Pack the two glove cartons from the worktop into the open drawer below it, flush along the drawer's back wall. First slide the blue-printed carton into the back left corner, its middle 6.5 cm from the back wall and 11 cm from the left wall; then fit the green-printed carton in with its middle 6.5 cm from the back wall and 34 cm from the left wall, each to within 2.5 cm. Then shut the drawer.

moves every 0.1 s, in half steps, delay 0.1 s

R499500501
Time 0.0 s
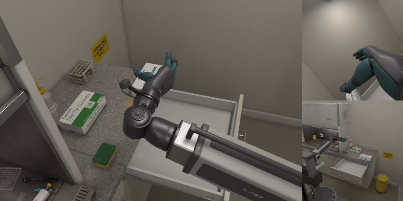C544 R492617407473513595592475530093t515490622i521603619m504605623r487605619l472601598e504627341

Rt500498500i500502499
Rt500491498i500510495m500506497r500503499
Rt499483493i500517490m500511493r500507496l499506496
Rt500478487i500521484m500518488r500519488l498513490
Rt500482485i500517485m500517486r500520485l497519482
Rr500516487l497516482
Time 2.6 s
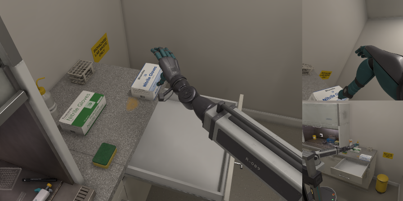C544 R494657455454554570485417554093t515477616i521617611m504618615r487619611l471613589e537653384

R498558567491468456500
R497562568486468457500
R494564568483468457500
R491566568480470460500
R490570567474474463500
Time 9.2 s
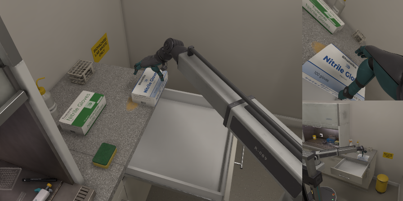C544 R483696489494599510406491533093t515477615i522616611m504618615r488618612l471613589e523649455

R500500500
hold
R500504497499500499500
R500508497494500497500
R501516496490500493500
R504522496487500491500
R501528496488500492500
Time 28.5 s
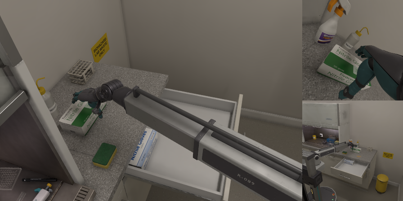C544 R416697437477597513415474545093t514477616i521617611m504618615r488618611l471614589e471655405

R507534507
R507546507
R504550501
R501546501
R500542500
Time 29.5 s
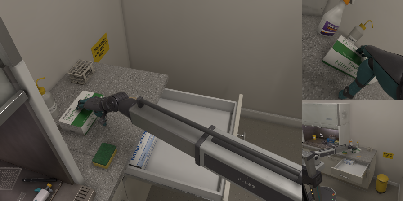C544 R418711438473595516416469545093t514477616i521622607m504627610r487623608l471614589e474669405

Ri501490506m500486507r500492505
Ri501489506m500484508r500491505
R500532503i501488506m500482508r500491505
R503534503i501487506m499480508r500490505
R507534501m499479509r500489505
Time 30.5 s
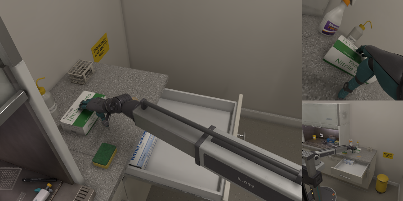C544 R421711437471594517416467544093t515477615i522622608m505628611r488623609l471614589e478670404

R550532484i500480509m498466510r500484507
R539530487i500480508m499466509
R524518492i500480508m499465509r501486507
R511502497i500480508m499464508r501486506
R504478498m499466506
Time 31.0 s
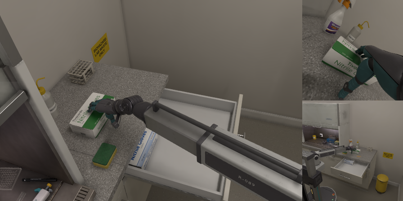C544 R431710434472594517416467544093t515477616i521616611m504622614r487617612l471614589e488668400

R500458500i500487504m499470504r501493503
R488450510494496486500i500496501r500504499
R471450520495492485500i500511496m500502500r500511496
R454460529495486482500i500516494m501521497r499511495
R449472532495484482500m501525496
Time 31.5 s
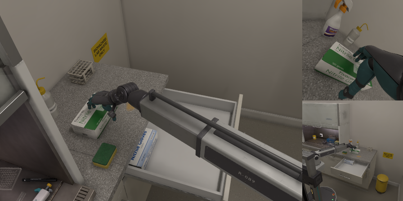C544 R429699436480597512413476543093t514477615i521603616m503590620r488611615l471614589e483656404

R456482530498486485500i500507497m501520495
R468488520500488489500
R483494509
R494498503499498499500
Rm500501500
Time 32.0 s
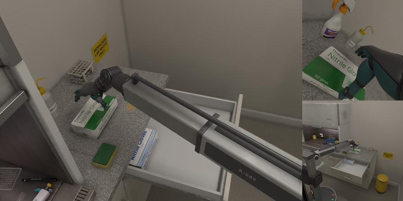C544 R420694442490599508406488532093t514477615i521616611m504617615r487618612l471614589e470648415

hold
hold
R500506500497500497500
R501510501494500492500
R503516503491502489500
R501522501490502488500
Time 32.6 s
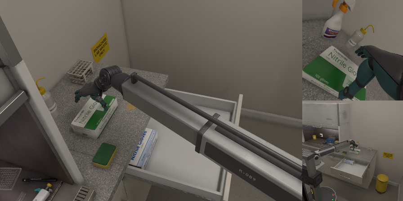C544 R420695442493600505406492532093t514477615i521616611m504618615r487618612l471614589e469648416

R500532500
R500538500497500497500
R500534500
R500530500
R500518500
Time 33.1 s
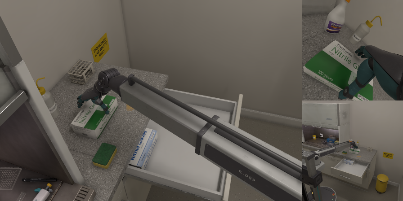C544 R421703442499600500406499533093t514477615i521616611m504618615r487618612l471614589e467653418

hold
hold
Ri500496503m500496503r500496502l500497502
Ri500492505m500493505r500493505l500494505
Ri500495503m500490506r500490506l500492507
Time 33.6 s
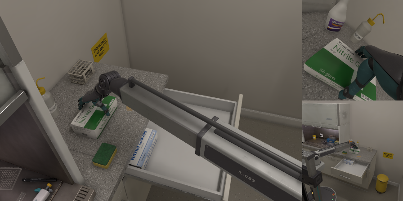C544 R421706442499600500406499533093t514477615i521616612m504616617r487616613l472612591e467655418

Ri500500499m500489505r500498502l500491507
Rt500506503i500495502m500499500r500498501l500495503
Rt500516506i500491504m500499499r500497501
Rt500524507i499487505m500496499r501495502
Rt500524506i499486505m500493501
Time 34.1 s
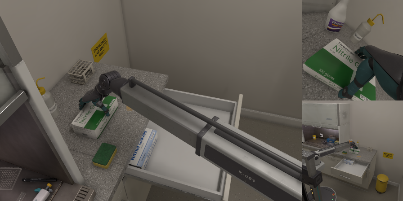C544 R421705442498600500406498533093t515479617i521613614m504613619r487613615l471603597e467655418

Rt499522506
Ri500486505
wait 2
R500482500
R507466501
R534460501
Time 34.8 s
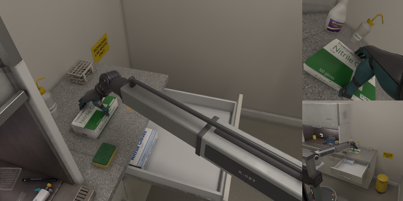C544 R421704441498600500406498533093t515480618i521611615m504611619r488612616l471603597e467654418

R564466502
R591480502
R605492504t498521505
R611498504
R610498501
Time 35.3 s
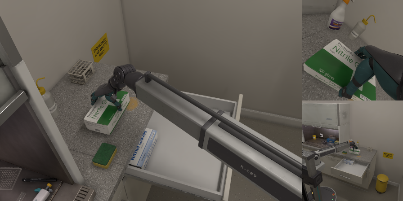C544 R439698442498600501406498533093t515480618i521611615m504611619r488612616l471603597e484648418

R610496501500500497500
R611496504
R611498504
R611500504
R611498504
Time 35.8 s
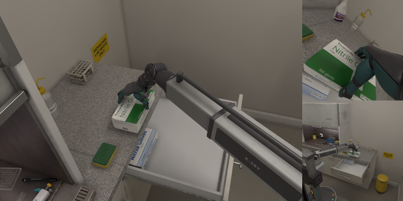C544 R469698443499600501406498533093t515481618i521611615m504611619r488612616l471603597e511648416

R609498503
R608502507
R605510513
R588530532
R564550551
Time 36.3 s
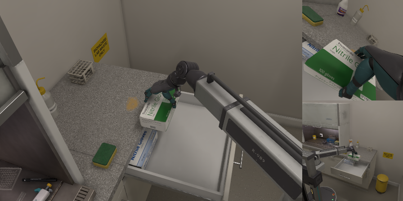C544 R498699444498600501406498533093t514481618i521611615m504611619r488612616l471603597e537649416

R542566566
R528574570i500487504m501493501r499496502
R518580557
R513584539
R506586520
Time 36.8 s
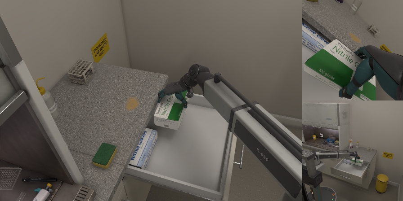C544 R510717460499600500406499533093t514481618i522611615m505611619r487612616l471603597e547665430

R500584506
R497572500
R499558499
R499544499
R499530499
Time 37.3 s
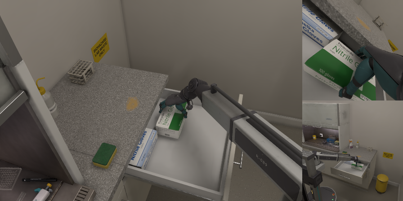C544 R511739462499600500406499534093t514481618i522611615m505611619r487612616l471603597e547683433

R499512499
R499504499
hold
hold
R499508499t498511503i500494502m500497501r500498501
Rt501500500i500501500m500501500r500501500
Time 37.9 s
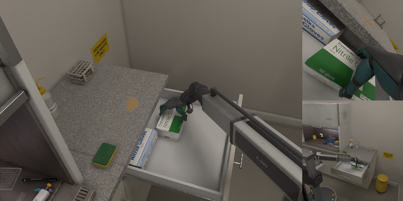C544 R511742462498600501406498534093t514481618i522611614m505611619r487612616l471603597e547686433

R497506500t500499500
R497500500t500499499i500499500m500500499r500499500l500501499
R497482500t498499499i500499500m500500499r500502499l500502499
R501466499t499499499m500500499r500503498l500502498
R519464491500500503500t497495497i500504496m500504496r500505496l500505497
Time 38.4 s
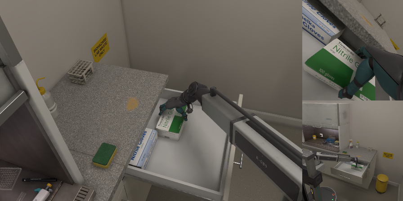C544 R511741462499600501406499534093t515478617i522614613m505614617r487615615l471604597e547685433

R543476483500500506500t501492496i500508494m500509494r501504495l500509493
R571492470503500508500t502495496r500506494l499511490
R592502462505498513500r500504496
R603508456503498514500i500501499
R603510459503500514500
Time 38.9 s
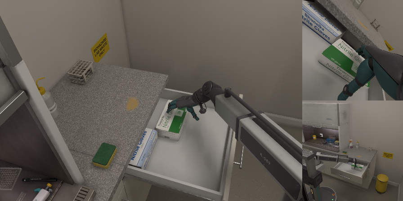C544 R526736457492600503406491533093t515471612i522621608m505622611r487623608l471616587e563682426

R592514462503500511500
R572520469503500508500
R540544483
R513562495
R487554505500500500500
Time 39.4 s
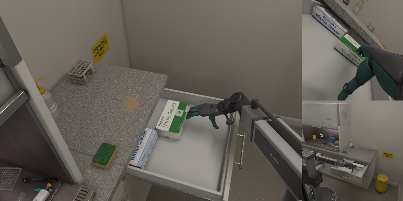C544 R547742448482598507408480533093t515472612i522621607m505622611r487623607l470617586e584690415

R471532508
R455514513
R444504516500500500500m499500500
R437500518500500503500
R434500518
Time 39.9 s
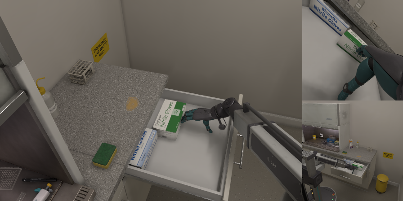C544 R539750451481598507408480533093t515472612i522621607m504622611r487622608l470617586e578697419

R433500520503500503500m500501500
R436500520
R450500516r501501500
R464498510500500503500m500502499
R472498507
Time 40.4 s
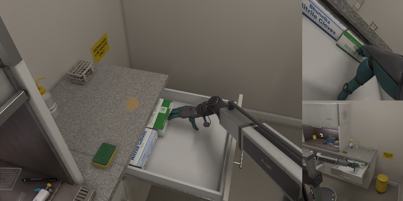C544 R523750456480598507408478533093t515472612i522621607m504622612r487622608l470617586e565698424

R475500507
R485500505r500502499
Rm500503499r499503498
Rr498504498
Rm500504499r498504497
R500498500t500500501i500499501m500501500r498499501l501498502
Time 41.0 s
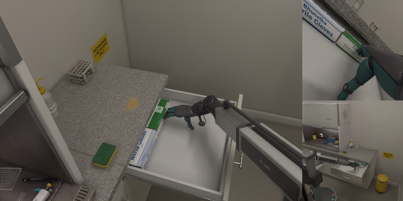C544 R518750457478597508408477533093t515472612i522621607m504621612r489621609l470617586e561698425

R511488497t500505504i500495504m500496504r499495504l501495505
R531474493t500509505i500492506m500492506r500491506l501492507
R553454492500502500500t500512506i500490507m500489507r500489507l501491508
R572440493501506501500i500489507m500489506r500489507l500490507
R582434500503512503500i500489506m500489505r500489505l500491506
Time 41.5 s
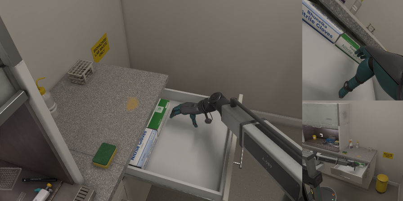C544 R526743456478597508409477534093t515482618i521612614m504612619r487612616l472608594e567693423

R585432505502516504500t500502501i500489505m500489503r500489502l500491505
R588434508502518504500t500502501i500491504m500490502r500494500l500494504
R591438508503518506500t500505502i500498501m500498501r500496500
R593446502503518506500t500508501i500499500m500497500r500498500
R599454493502516504500t500505501i500498501l500501500
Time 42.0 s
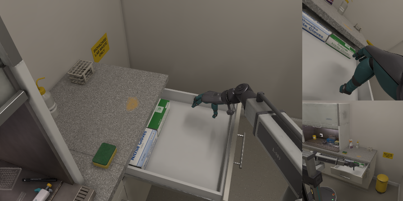C544 R551725457475596514416471546093t515489622i521600620m504600623r487599620l472597601e587680417

R604468485501514501500t500503500l500499500
R607480479501510501500t500503500i500501500
R606488473501508501500t500504500i499500500
R606494467501508501500t500504500i500498500m500499500l500501500
R606500465500506500500t500510501i500493501m500497500l500501500
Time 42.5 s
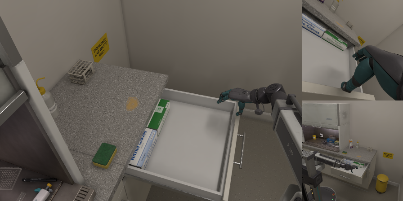C544 R579718452474595519423467554086t515496622i521598621m504597623r487598620l472596601e609674407

R605500466500506500500t500502500i500501500m499500500l500505497
R606500467500506500500t500509501i500498501m500498501l500502499
R601504468500506500500t500497499i500502500m500501500r500499500l500498501
R581526474500506500500t500496500i500501500m500502500r500500499
R554554482t500494499r500501500
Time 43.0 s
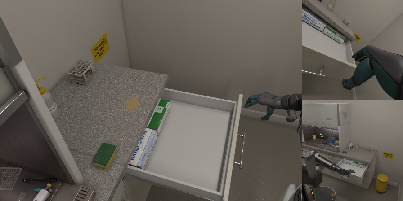C544 R607718443473594522427465559078t515502622i521595621m504596623r487597620l472598600e632674397

R524582492m500501500r500501500
R503602500499500499500
R492608503
R486598503
R473568508
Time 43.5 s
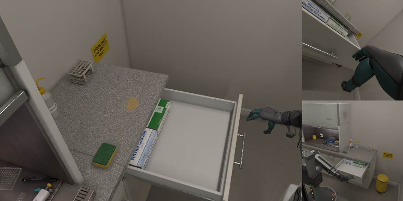C544 R611743442473594522428465559084t515498622i521597621m504598623r487599619l472596601e637692396

R461538513
R454516515
R450504516
R436498522501498501500
R415500527502494504500
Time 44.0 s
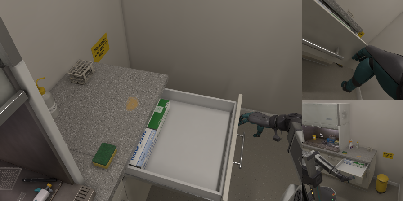C544 R601750445474594522428466560079t515498622i520589623m504595623r487599619l472596601e630701399

R401502534503492506500i502511498m501504500
R399502535504492504500i503512497
R401500534504492504500i503513497m501504499
R402500532503492506500i503513496
R401500531503492506500i504513496
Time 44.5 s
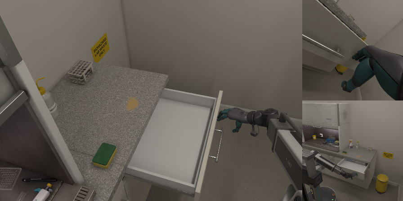C544 R577751454469592522426462555082t515498622i520592622m504598623r487599619l472596601e613703408

R399498532505492507500i504513496m499500500
R399498532505492507500m500499500
R401500534506492505500
R401500534504492504500
R399498535503492506500
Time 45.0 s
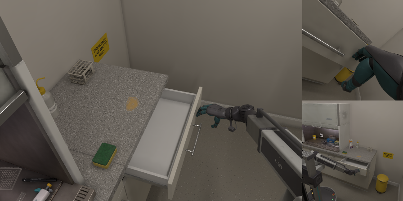C544 R552751463463590523424457549084t515498622i521596621m504598622r487599619l472596601e595707418

R399500532503492506500i503508497
R401500531505494507500i502507498
R404500531503494506500i502504499
R411500529504494504500i502503500
R420500527503494503500i501500500
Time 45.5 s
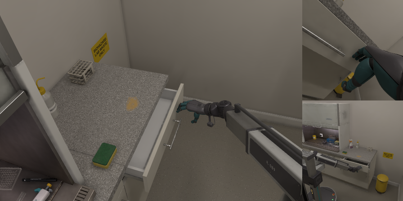C544 R527752472458588523423453543083t515498622i522595620m504598622r487599619l472596601e576710429

R429498524503496503500i501498501
R437498521i501497501
R440500518501498501500i500497501
R446500518i500497501m500504501
R451500515501498501500i499497501m500505501
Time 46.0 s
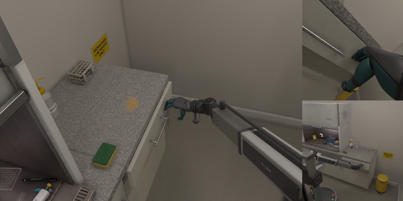C544 R510752478456587523423450541079t515498622i522590622m504594623r487597620l472596601e562711436

R459500512i499504499m500506500
R466500510500498500500i499507499m500507500
R471500508i500508498m501508499
R476500508i500504499m501508499
R486500506i500503499m500502499
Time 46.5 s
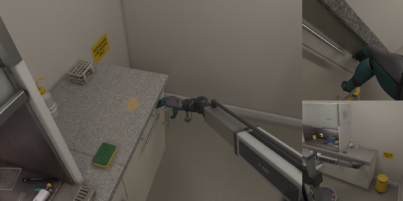C544 R501752481456587523423450540084t515498622i521596621m504599623r487598619l472596601e553712439

Ri500499500m500502500
hold
Ri500501500
hold
R497500500t500502500i500501500m499501500r500497500l500498501
R508500497t500499501i500506499m499505500r500501500l500501500
R525500491t500495500i500510497m499509499r500504500l500504498
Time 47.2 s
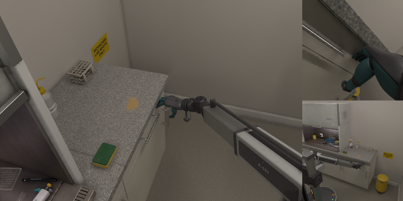C544 R501752481455586523423450540081t515499622i521593622m504596623r487597619l472595602e552712440

R546496483499500499500t500491500i500510497m500510500r500506501l500506497
R564490478t500490498i500509497m501509498r500508499l500507496
R570472475497500494500t500489496i500508495m501508496r500511496l500509494
R568454476494500489500t500489495i500511494m500509494r500513493l501507495
R557440479494500486500t499490495i500509493m500509494r500508495l500509493
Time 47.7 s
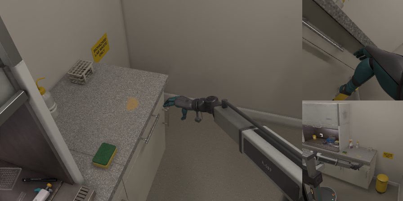C544 R516748476458588522422452541093t515485620i521609616m504610620r487609617l472606596e563708435

R546438485494500486500i500506496r500506496l500505496
R532448489494500489500r500504497l499504496
R521462492495500490500l500502498
R510480495t501499500
hold
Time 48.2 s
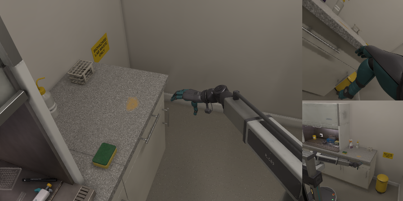C544 R526735472467593518418462543093t514477616i521617611m504618615r487618611l471613589e571692432

hold
R497500500
hold
hold
hold
R496498499
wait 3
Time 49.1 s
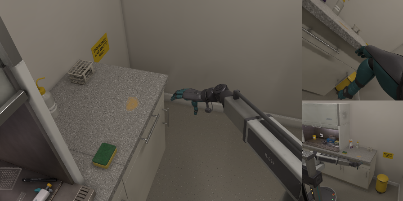C544 R526734472467593517418462543093t515477616i521617611m504618615r487619611l472613589e571690431

hold
hold
hold
hold
hold
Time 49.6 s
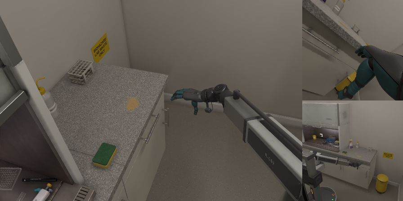C544 R526734472467593517418462543093t515477616i521617611m504618615r487619611l472613589e571690431

hold
hold
hold
hold
hold
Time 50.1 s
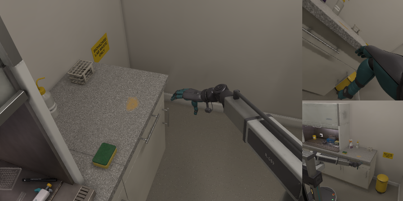C544 R526734472467593517418462543093t515477616i521617611m504618615r487619611l472613589e571690431

done
